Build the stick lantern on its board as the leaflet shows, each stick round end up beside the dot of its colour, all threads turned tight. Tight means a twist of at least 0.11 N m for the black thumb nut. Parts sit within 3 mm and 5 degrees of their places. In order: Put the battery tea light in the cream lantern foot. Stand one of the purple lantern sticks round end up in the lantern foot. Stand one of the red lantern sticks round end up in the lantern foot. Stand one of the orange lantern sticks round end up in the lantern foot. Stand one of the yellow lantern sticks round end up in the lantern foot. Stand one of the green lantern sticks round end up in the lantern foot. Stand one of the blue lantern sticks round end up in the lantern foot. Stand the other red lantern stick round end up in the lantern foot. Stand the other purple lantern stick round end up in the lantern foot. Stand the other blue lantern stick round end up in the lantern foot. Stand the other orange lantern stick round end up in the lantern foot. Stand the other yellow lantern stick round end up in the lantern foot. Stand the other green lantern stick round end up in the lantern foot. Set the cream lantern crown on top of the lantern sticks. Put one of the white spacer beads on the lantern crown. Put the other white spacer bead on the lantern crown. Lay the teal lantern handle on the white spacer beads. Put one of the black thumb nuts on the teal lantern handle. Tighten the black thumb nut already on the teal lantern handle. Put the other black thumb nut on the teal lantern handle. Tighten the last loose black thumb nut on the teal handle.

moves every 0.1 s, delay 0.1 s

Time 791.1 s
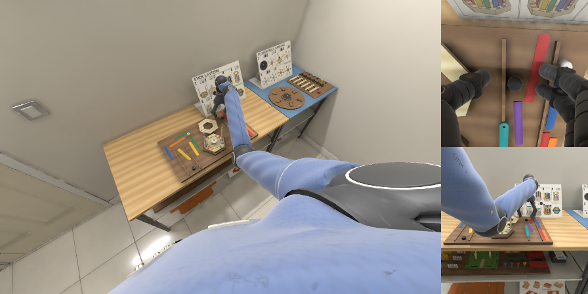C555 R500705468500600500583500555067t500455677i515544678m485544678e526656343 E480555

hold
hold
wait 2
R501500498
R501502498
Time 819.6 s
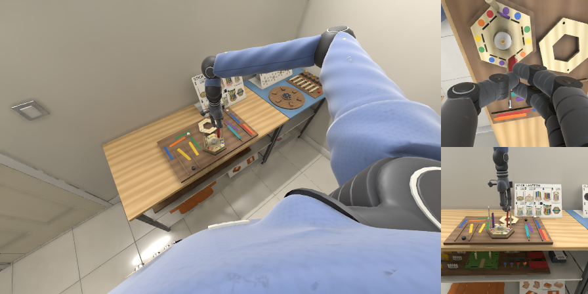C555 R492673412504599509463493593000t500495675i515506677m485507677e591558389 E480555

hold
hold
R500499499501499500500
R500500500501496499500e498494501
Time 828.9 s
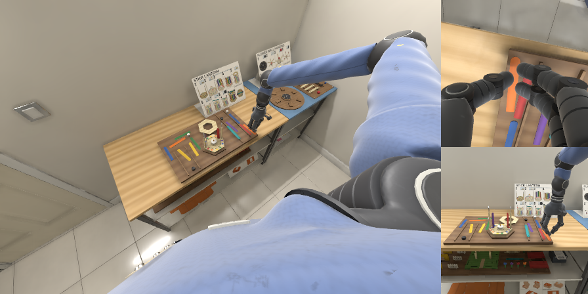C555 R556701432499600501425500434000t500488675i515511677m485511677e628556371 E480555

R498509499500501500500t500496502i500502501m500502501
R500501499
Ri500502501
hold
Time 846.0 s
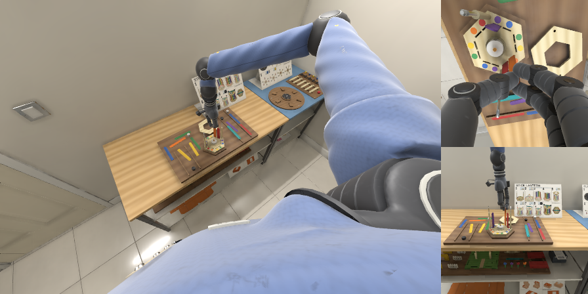C555 R486674414504599510461492592000t500495676i515507676m485507678e582550391 E480555

R500503499
R500504499
R499504499
R499504498
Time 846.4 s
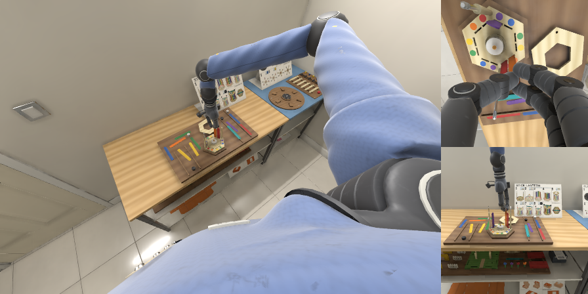C555 R487676414505599511457492590000t500495676i515507676m485507678e581550391 E480555

R499504498
R499504499
R499504499500499500500
R499504498m500490495
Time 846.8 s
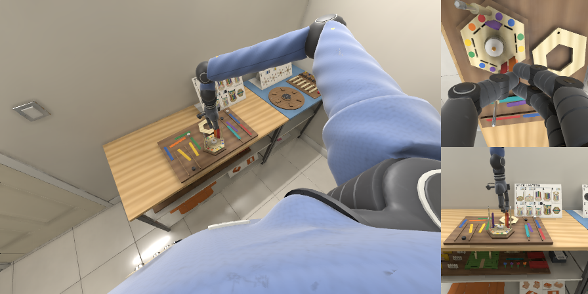C555 R486679414505599511457492590000t500495676i515507676m485507678e581552392 E480555

R500504498
R500503499
hold
hold
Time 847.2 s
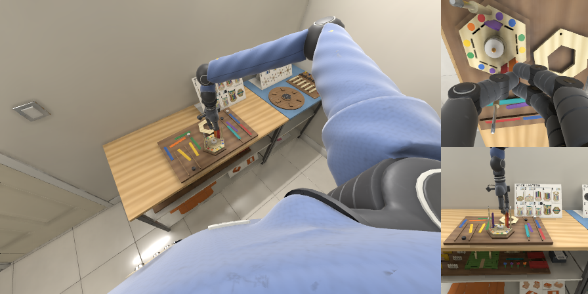C555 R487681414505599511456492589000t500495676i515507676m485507677e581553392 E480555

hold
Rt500504498i500497499m500495498
Rt500501500i500499500m500499500
Rt500498500i500502500m500501500
Rt500497500i500503500m500503500
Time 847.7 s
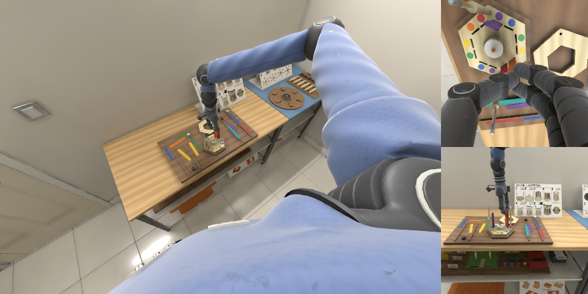C555 R486681414504599511456492589000t500494676i515507677m485508678e581554392 E480555

Rt500496500i500504500m500504500
Rt500491500i500507500m500507499
Rt500490500i500505501m500507500
Rt500493500i500504501m500504500
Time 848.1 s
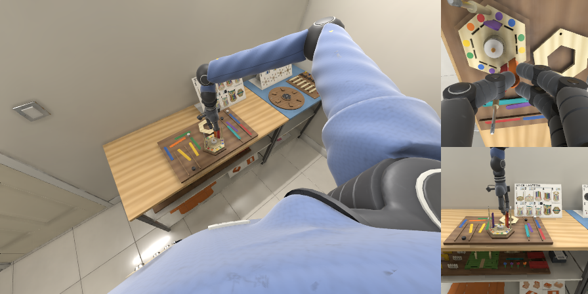C555 R486681414504599511456492589003t500488676i515513677m485513677e581554392 E480555

Rt500497501i500502501
hold
R499495498
R499487498i500501500
R493480504500497500500
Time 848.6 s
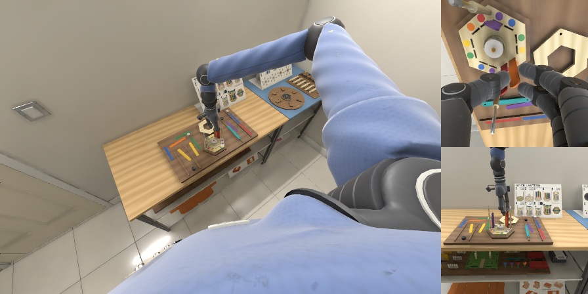C555 R486680414504599511456492589010t500483677i515515678m485516678e581553391 E480555

R483477514499492499500e484485504
R473483522498483498500
R466494528497473497500
R462506520497466497500
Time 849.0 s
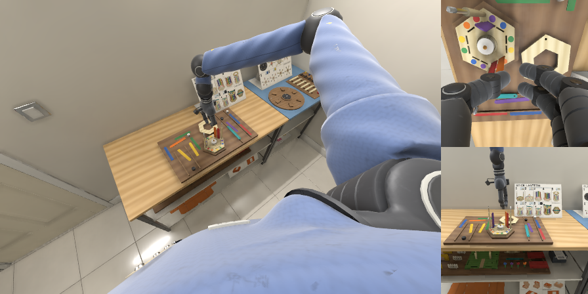C555 R479673420504599510444494583011t500483677i515516678m485516678e574548393 E480555

R459512506497464498500e458502505
R461516489497464499500t500502499e461502503
R467517475498463499500t500506498i500497499m500497499e468504502
R472518465498463499500t500502499i500499500m500499500e473507501
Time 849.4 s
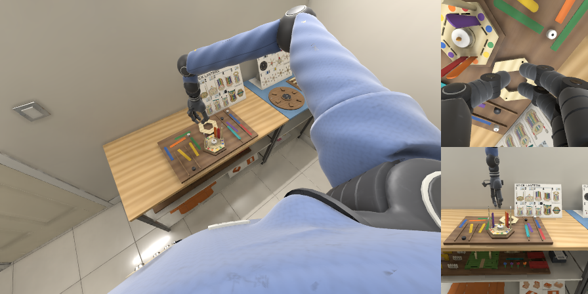C555 R463678424503600506410500543010t500483677i515516678m485516678e556548395 E480555

R475518461497464500500t500505498i500496499m500496499e477507500
R477518459497464500500t500508497i500494498m500494498e477506500
R478517460497464500500t500500501i500500501m500501500
R479518459497464500500t500495502m500502501
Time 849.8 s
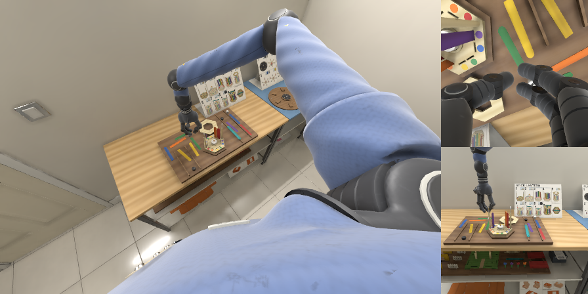C555 R452687408502600504401502488001t500489674i515512677m485512677e545550395 E480555

R480518460497464501500
R480519461497467501500e475505497
R482520464498474501500
R486519472499483500500
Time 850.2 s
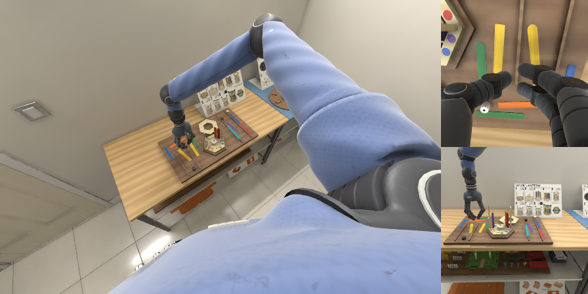C555 R443696391500600501421501439007t500485676i515514678m485514678e534552394 E480555

R493520483499492500500
R497513493
R500505498
R500500499
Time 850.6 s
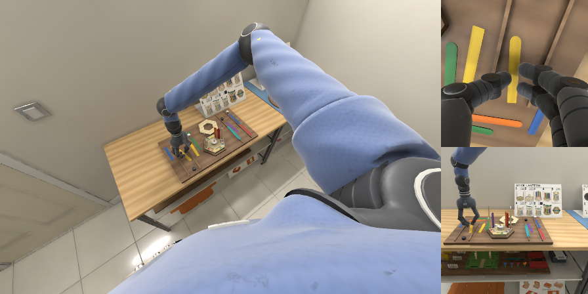C555 R439705383500600499432500427007t500484676i515514678m485514678e528558393 E480555

hold
hold
R499500498
R499501498
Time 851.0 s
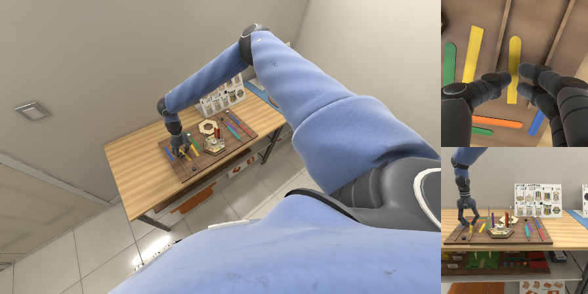C555 R439705383500600499432499427007t500484676i515514678m485514678e528558393 E480555

R500502498
R500503498
R500504498
R499505499
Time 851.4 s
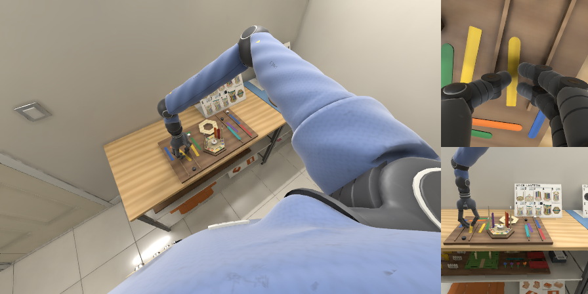C555 R439707383500600499432499427007t500484676i515514678m485514678e528559393 E480555

R499505499
R500504499
R500504499
R500504499
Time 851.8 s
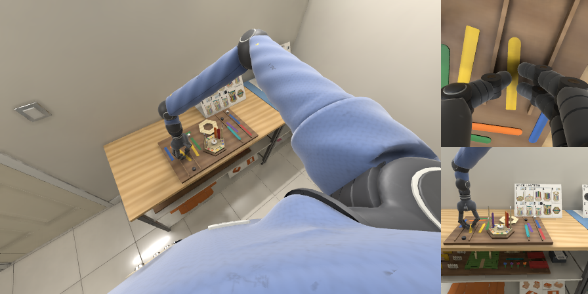C555 R439710383500600499432499427007t500484676i515514678m485514678e527561393 E480555

R499504499
R500499499
Ri500501500
R499499499
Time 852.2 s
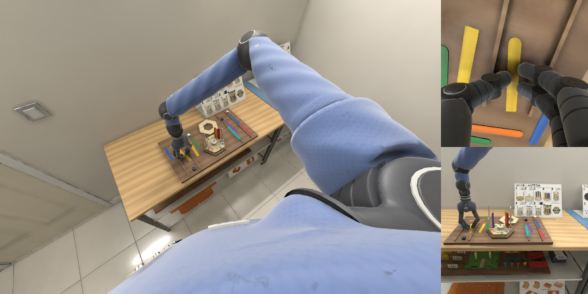C555 R439710383500600499432499427007t500484676i515514678m485514678e527562393 E480555

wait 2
Rt500500501
Rt500501501i500498500m500499501
Rt500504500i500495500m500496500
Rt500505500
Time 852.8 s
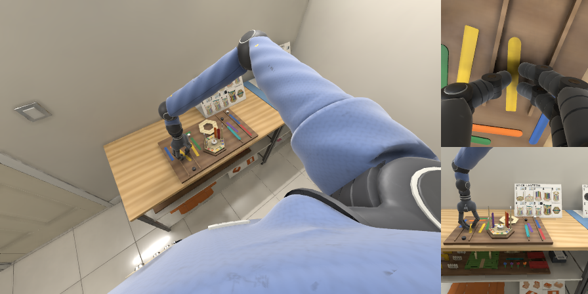C555 R439710383500600499432499427007t500484677i515514678m485514678e527562393 E480555

Rt500506500i500495500m500495500
Rt500505500i500495500m500495500
R499497498t500502499i500498499m500499500
R499494498t500505498i500496499m500497499
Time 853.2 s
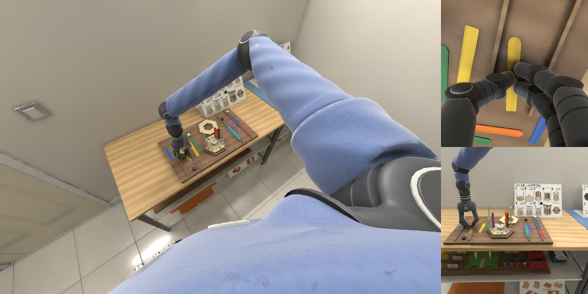C555 R439710383500600499432500427000t500490677i515509679m485509678e527562393 E480555

R500489499t500508496i500494497m500495497
R500484499i500493497m500494497
R499486499
hold
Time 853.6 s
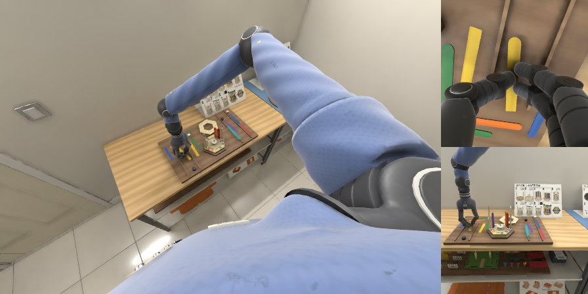C555 R439705383500600499432499427000t500490677i515509678m485509678e528559393 E480555

hold
R502492497499501501500
R505484495498502503500e516491503
R510482492494507508500e536489505
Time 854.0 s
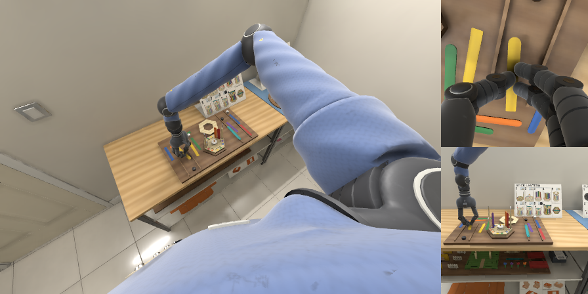C555 R439703382499600498431498428000t500490677i515509678m485509678e530558393 E480555

R514484488490512512500e559501505
R517484488488515515500e577513502
R517487488486517516500e581520497
R515489489485518516500
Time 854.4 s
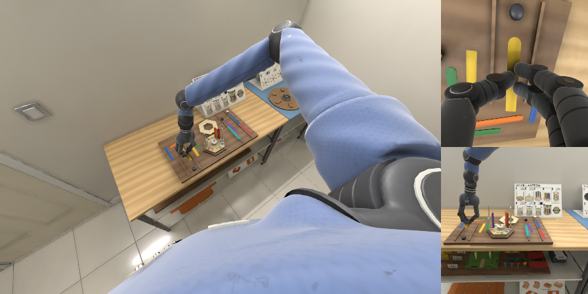C555 R445696378479597487421475443000t500490677i515509678m485509678e553557395 E480555

R514490488484518517500
R515490487483520517500
R517490487482522517500
R519490487481524517500e577533468
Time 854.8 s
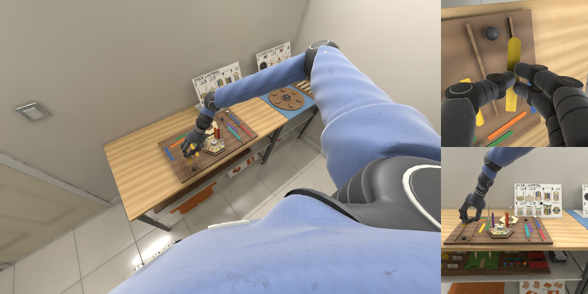C555 R451691372452584475419447476000t500490677i515509678m485509678e586568389 E480555

R521490487480526518500e577531462
R522490489480526518500e574533456
R525491492479527517500e569532452
R526492495479528517500e562529450
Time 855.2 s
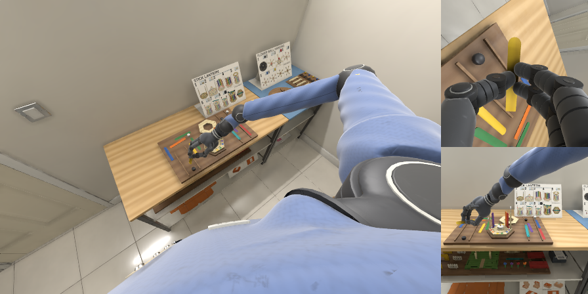C555 R459686368425562478434428523000t500490677i515509678m485509678e616581374 E480555

R526494498479528518500e554526451
R527497502480527517500
R526499504480527517500
R524499507481528517500
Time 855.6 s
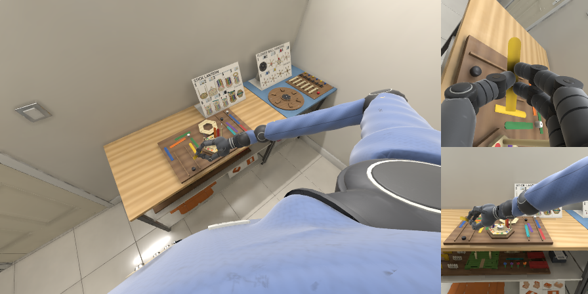C555 R470684369407538497470431565000t500490677i515509678m485509678e639591355 E480555

R524501509482528516500
R523502511482528517500e513526471
R522502513483529518500e507530474
R522504514484531518500e501536475
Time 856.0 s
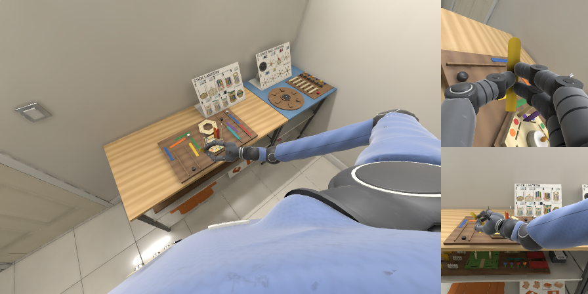C555 R480684375406518527515451586000t500490677i515509678m485509678e648601341 E480555

R523504515484532519500
R523505517485533521500
R524506518487534521500
R524508518491529518500e479548479
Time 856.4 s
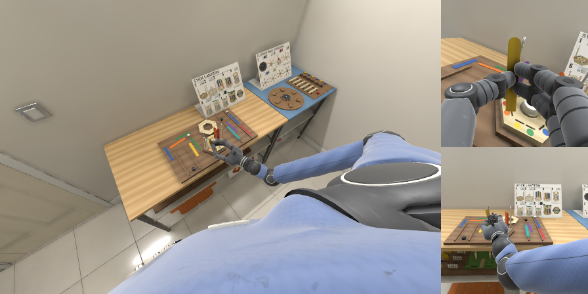C555 R491685384424504564563483576000t500490677i515509678m485509678e647617330 E480555

R522509519495522514500
R514511516498513508500
R505513509499506503500
R500509504
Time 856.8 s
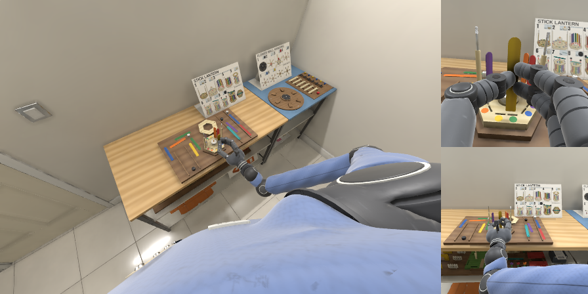C555 R500689392442498581581500558000t500490677i515509678m485509678e640632324 E480555

hold
hold
R500498498500501500500
hold
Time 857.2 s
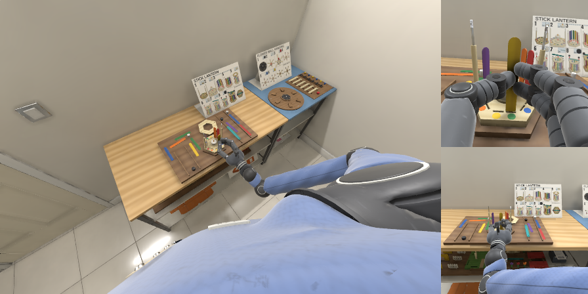C555 R499691393443498582582500557000t500490677i515509678m485509678e638634324 E480555

R499499499
R499499500
R498499502501499500500
R498501502
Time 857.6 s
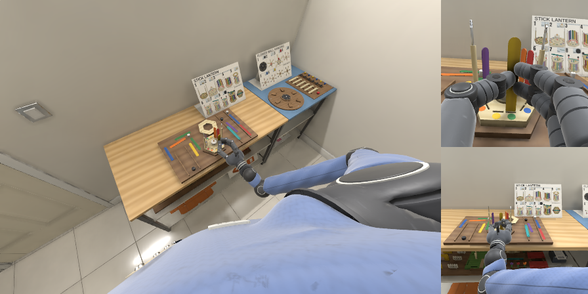C555 R499691393443498582582500557000t500490677i515509678m485509678e638634324 E480555

R499503500
R500504499
R500504499
R500504498
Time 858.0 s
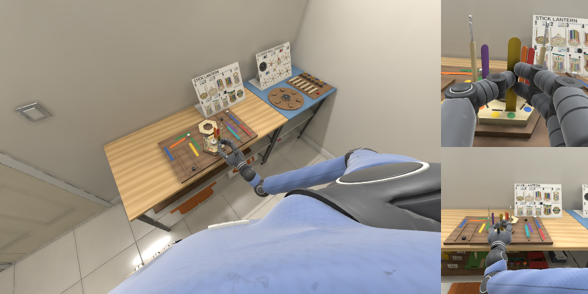C555 R499693394443498582582500557000t500490677i515509678m485509678e638635324 E480555

R499504498
R499504499
R499504499
R500504499
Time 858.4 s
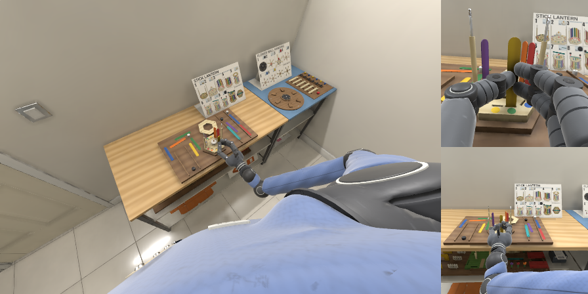C555 R499695394443498582582500557000t500490677i515509678m485509678e637636323 E480555

R500504499
R499503499e498500503
R499501499
hold
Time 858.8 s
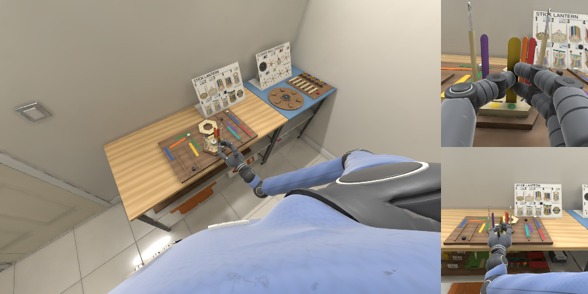C555 R499697394443498582582500557000t500490677i515509678m485509678e636637323 E480555

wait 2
Rt500505497i500496498m500497498
Rt500498499i500503499m500503500
Rt500493500i500508500m500507500
Rt500491501i500509501m500508501
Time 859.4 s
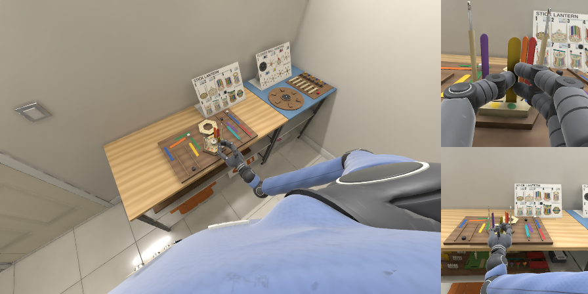C555 R499697394443498582582500557000t500489676i515509677m485510677e636637324 E480555

Rt500493501i500507501
Ri500503500
hold
R500498498
R501493496
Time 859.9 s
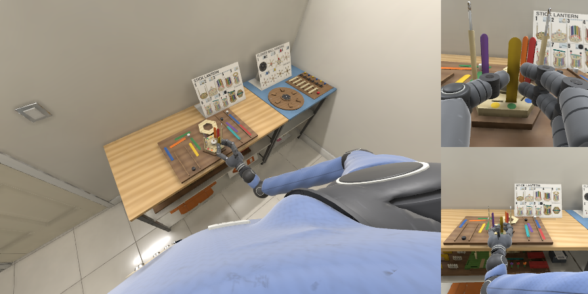C555 R499697394443498582582500557013t500481677i515517678m485517678e636637324 E480555

R503487493501499498500
R505484493506492488500
R505484495513485477500
R505485498518480471500e531442519
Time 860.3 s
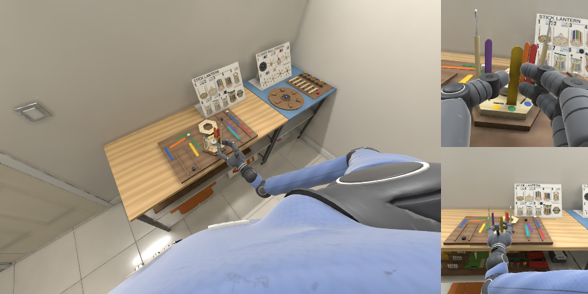C555 R500693392439500579579492561013t500481677i515517678m485517678e641631324 E480555

R504488498521476468500e529437520
R503488499524475468500e527438516
R503488499525474470500
R503488499527473472500
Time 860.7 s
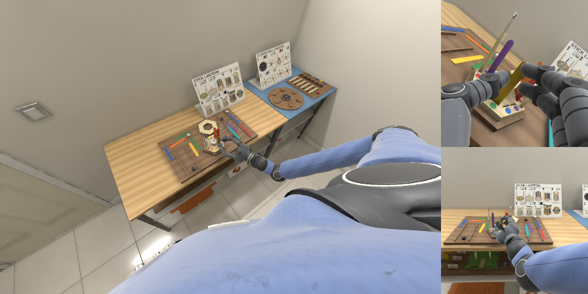C555 R501689390420511559542442569013t500481677i515517678m485517678e652608331 E480555

R502488500528472474500
R501488501528471475500
R501488501528471476500
R500488502529470478500e502465513
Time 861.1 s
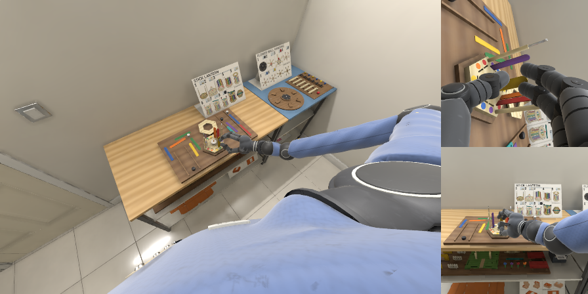C555 R501685390409527532489410543013t500481677i515517678m485517678e658589335 E480555

R499487503529469480500
R498487503530467480500
R498488503530467481500
R497488504529467483500
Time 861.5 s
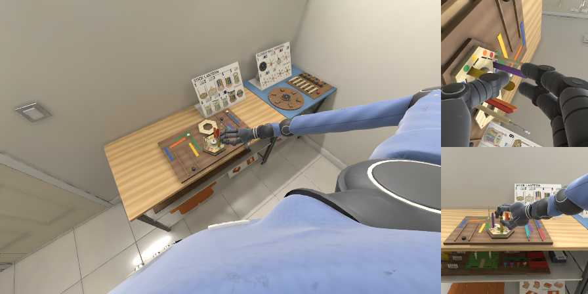C555 R501680390412546509453412488013t500481677i515517678m485517678e657577340 E480555

R496488504528466484500e481480527
R496489504527465484500e476479531
R495489505526464485500e472478533
R494490504525463485500e467479535
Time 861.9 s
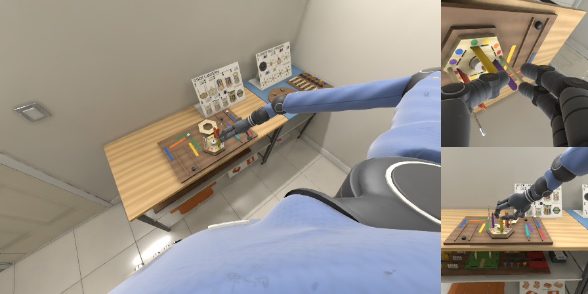C555 R501677391425566492456442432013t500481677i515517678m485517678e650568350 E480555

R493490504524463485500e462477537
R493490505523462485500e456474539
R493490505522461485500e453472538
R493491505520460484500
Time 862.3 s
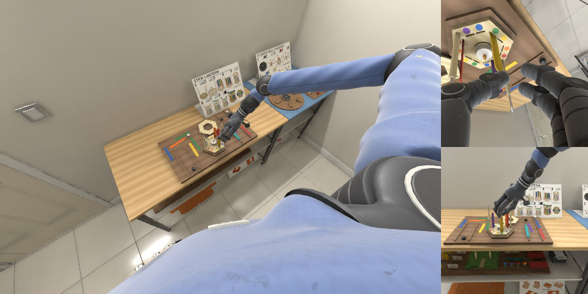C555 R499674393448584485495479402013t500481677i515517678m485517678e636559365 E480555

R492492505518460483500
R491492505516460483500e436468536
R492493505515459482500e431470532
R492495505513460481500e427477529
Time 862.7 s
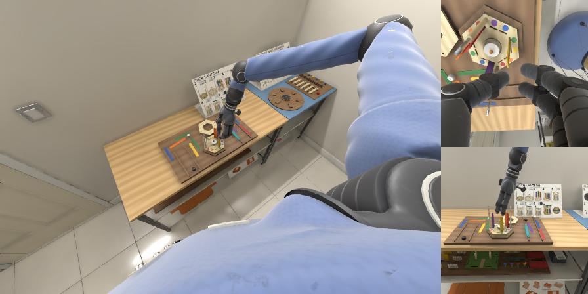C555 R497673395477596487550500414013t500481677i515517678m485517678e613548380 E480555

R492499504511461479500e422482526
R491501504508462479500
R493507501506464479500
R495512501505472483500
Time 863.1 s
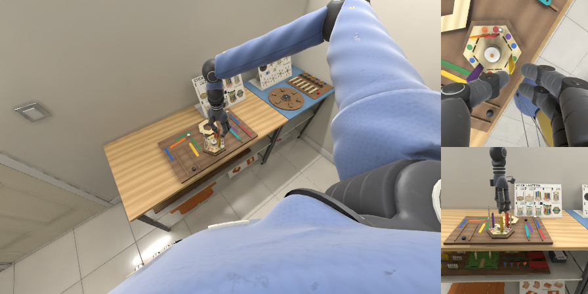C555 R495672397510600499589491456013t500481677i515517678m485517678e582538391 E480555

R497519500503483488500
R499520499502492493500
R500516499
R499509499
